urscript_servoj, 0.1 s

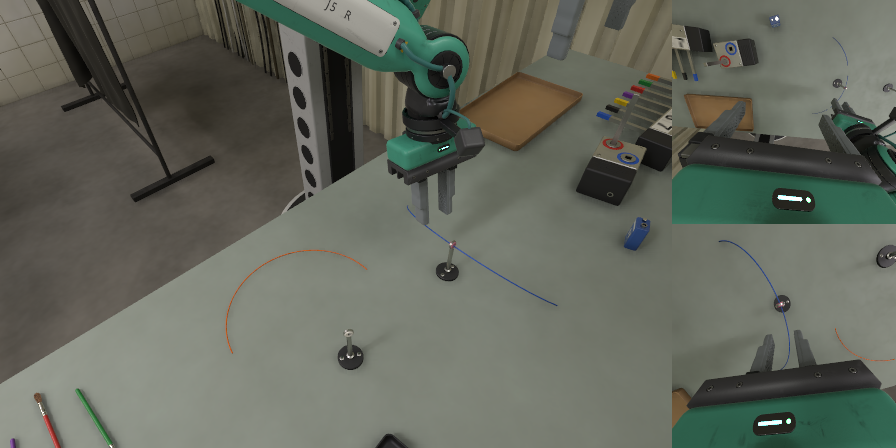R joints -56 136 38 120 86 -53 -102, 533 -260 910, 20 -3 -98, -14 -99 0, 30. L joints 106 8 -87 81 -75 98 -105, 572 -66 1116, 0 0 -100, 0 -100 0, 110. Torso joints 603. Base. Camera 822 -614 1347, -59 38 -72, 59 80 -6
servoj([-0.9689, 2.3809, 0.6691, 2.0962, 1.5094, -0.9263, -1.7766]) # right
rq_move(185) # right
servoj([1.8467, 0.1360, -1.5127, 1.4195, -1.3150, 1.7034, -1.8330]) # left
rq_move(0) # left
set_torso([0.603])
set_base([0.000, 0.000, 0.0000])

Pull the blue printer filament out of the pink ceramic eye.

servoj([-0.9609, 2.3516, 0.6530, 2.0772, 1.5181, -0.9247, -1.8272]) # right
servoj([1.8467, 0.1343, -1.5131, 1.4175, -1.3151, 1.7038, -1.8333]) # left
set_base([-0.005, 0.012, -0.0001])
